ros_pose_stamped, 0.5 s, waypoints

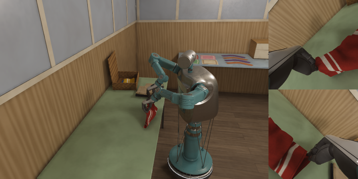R 420 -69 180, 5 -2 -100, 96 -28 5, 0, tips 12 38 124, 22 47 125, 4 50 125. L 490 175 181, 5 -1 -100, -96 27 -5, 0, tips 14 -39 124, 22 -48 125, 5 -43 122. Base. Camera 671 1556 1040, -6 -90 -43, -100 8 -3
right_pose: {position: {x: 0.4203, y: -0.0693, z: 0.1805}, orientation: {x: 0.799, y: 0.601, z: 0.013, w: 0.021}}
right_gripper: {position: 0.0000}
right_thumb: {thumb_x: 0.0125, thumb_y: 0.0384, thumb_z: 0.1243}
right_index: {index_x: 0.0216, index_y: 0.0475, index_z: 0.1247}
right_middle: {middle_x: 0.0039, middle_y: 0.0503, middle_z: 0.1254}
left_pose: {position: {x: 0.4898, y: 0.1748, z: 0.1807}, orientation: {x: -0.603, y: 0.798, z: -0.021, w: 0.015}}
left_gripper: {position: 0.0000}
left_thumb: {thumb_x: 0.0137, thumb_y: -0.0393, thumb_z: 0.1238}
left_index: {index_x: 0.0220, index_y: -0.0482, index_z: 0.1250}
left_middle: {middle_x: 0.0046, middle_y: -0.0427, middle_z: 0.1221}
base: {forward: 0.0000, left: 0.0000, turn_left: 0.000}

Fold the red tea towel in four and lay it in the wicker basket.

right_pose: {position: {x: 0.4485, y: -0.0785, z: 0.1469}, orientation: {x: 0.799, y: 0.600, z: 0.026, w: 0.040}}
right_thumb: {thumb_x: 0.0205, thumb_y: 0.0770, thumb_z: 0.1032}
right_index: {index_x: 0.0175, index_y: 0.0241, index_z: 0.1110}
right_middle: {middle_x: 0.0051, middle_y: 0.0371, middle_z: 0.1182}
left_pose: {position: {x: 0.5179, y: 0.1658, z: 0.1471}, orientation: {x: -0.601, y: 0.798, z: -0.035, w: 0.029}}
left_thumb: {thumb_x: 0.0203, thumb_y: -0.0757, thumb_z: 0.1038}
left_index: {index_x: 0.0178, index_y: -0.0220, index_z: 0.1105}
left_middle: {middle_x: 0.0049, middle_y: -0.0358, middle_z: 0.1177}
base: {forward: 0.0000, left: -0.0003, turn_left: 0.000}
